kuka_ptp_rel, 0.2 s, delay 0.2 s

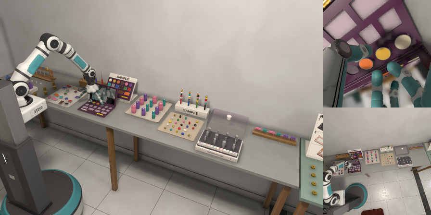R joints 16 44 100 0 34 -17, 589 -153 57, 3 0 -100, 100 1 3, 32, tips 0 -24 147, 112 -37 130, 14 19 147, -14 19 147, -113 -37 129. Torso joints 722. Base. Camera -910 -1374 1219, 78 31 -55, 40 -92 4

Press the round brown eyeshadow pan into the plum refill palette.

PTP_REL {A1 -5.89, A2 -0.22, A3 0.53, A4 -0.05, A5 0.20, A6 5.93}
GRIP(32.6)
